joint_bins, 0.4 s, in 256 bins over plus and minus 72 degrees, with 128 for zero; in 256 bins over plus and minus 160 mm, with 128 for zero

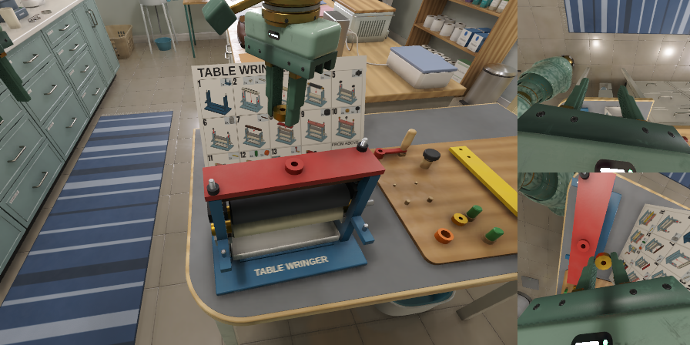R joints 129 5 -99 74 -98 113 -107, 501 12 302, 0 -1 -100, 67 74 -1, 26. L joints 140 64 -117 83 -120 127 -116, 496 464 286, -1 1 -100, 100 5 0, 54. Torso joints 263. Base. Head 7 45. Camera 179 10 500, 70 8 -71, 12 -99 0

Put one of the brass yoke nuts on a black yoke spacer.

130 115 137 137 132 124 115 38 128 128 128 128 128 128 128 125 128 128 128 128 128 128
